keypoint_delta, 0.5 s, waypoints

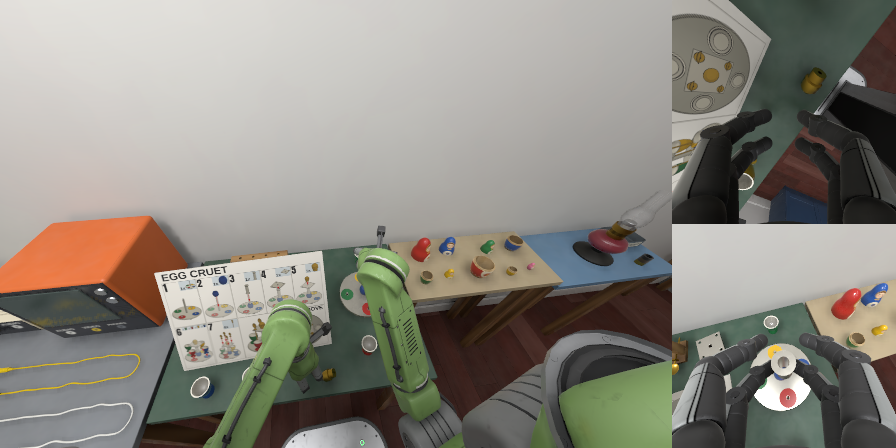R 111 524 407, 11 71 70, 99 -1 -14, 34, tips 18 -25 146, 18 25 147, -18 15 149, -18 -15 150. L -85 658 162, 0 100 0, 60 0 -80, 27, tips 18 22 146, 18 -22 146, -18 -22 146, -18 22 146. Base. Camera 1538, 0 69 72, 100 0 0

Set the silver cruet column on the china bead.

R493510509493498502502499502t500500500i500500499m500489496r500512496 L500500500502500496498500504t500500500i500500500m500500500r500500500 B500500500
